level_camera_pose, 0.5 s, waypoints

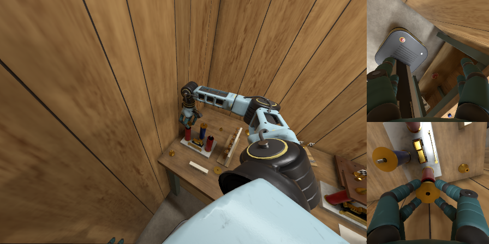R 31 522 511, 0 100 0, -75 0 -66, 22, tips 19 -19 131, 19 19 130, -19 20 131, -19 -20 131. L -254 665 -57, 21 92 33, 4 -34 94, 112, tips 19 66 131, 19 -66 131, -19 -66 131, -19 66 131. Base. Head -42 45. Camera 1458, 0 71 71, 100 0 0
R508630378500600500425500434022t500500500i500500500m500500500r500500500 L437666236521592533504466594112t500500500i500500500m500500500r500500500 B500500500 E500500

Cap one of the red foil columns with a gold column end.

R508633378500600500425500434008t499508498i500485495m500485495r500515495
